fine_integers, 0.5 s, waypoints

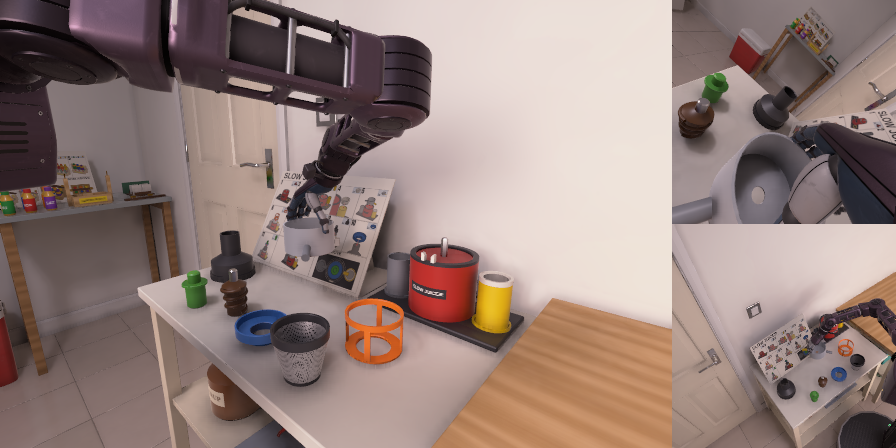R 514 -218 179, 0 0 -100, 54 84 0, 81, tips 14 -19 98, 18 99 98, 3 99 101, -10 96 99, -24 89 85. Base. Camera -184 -457 367, 94 24 -24, 24 -97 -2
51435,-21808,17936,8813,30145,-28,8060,1360,-1947,9836,1785,9890,9832,326,9869,10075,-1045,9578,9935,-2401,8917,8494,0,0,0

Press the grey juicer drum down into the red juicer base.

51653,-25839,20828,14197,28045,-10,8060,1016,-1249,10018,1690,8790,10258,310,9116,10260,-943,8975,10138,-2403,8932,8502,3,10,0
